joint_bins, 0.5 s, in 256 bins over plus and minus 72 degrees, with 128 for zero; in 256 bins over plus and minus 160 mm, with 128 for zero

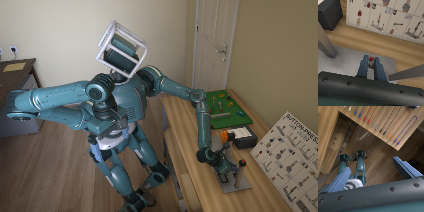R joints 2 132 25 98 -43 105 -156, 328 -351 437, 0 0 -100, 0 -100 0, 110. L joints 87 1 -118 63 -129 85 120, 627 110 57, 56 56 -61, 71 -70 1, 15. Torso joints 346. Base. Camera 748 -670 916, -49 67 -56, 82 57 -4

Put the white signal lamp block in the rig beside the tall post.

128 128 128 128 128 128 128 255 125 124 128 120 128 126 125 0 128 128 128 128
